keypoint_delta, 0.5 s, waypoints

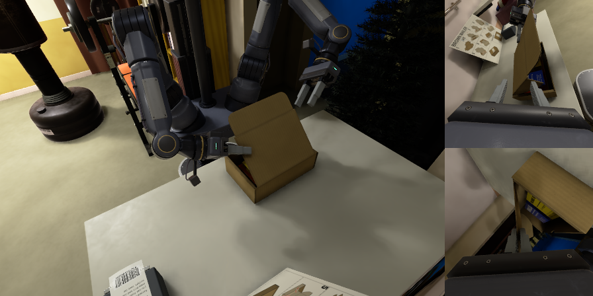R 27 462 463, 92 34 18, -38 71 60, 6. L 219 407 603, -51 56 -65, -39 53 76, 49. Base. Camera 611, -6 69 72, 100 9 0

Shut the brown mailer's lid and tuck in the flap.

R500501500498502503502494496 L454433458517536557526576543 B500500500
